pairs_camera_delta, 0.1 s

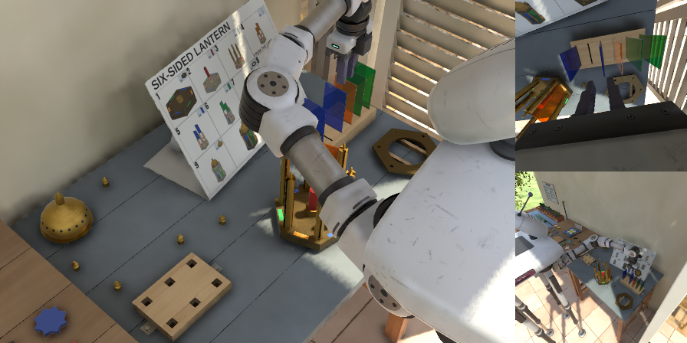R 192 -213 1477, -1 70 71, 61 -56 56, 21. Base. Camera 1123, 1 -69 -72

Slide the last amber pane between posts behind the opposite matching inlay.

position x=+10 y=-15 z=+39 rotation rx=+0.4 ry=+1.9 rz=+1.9
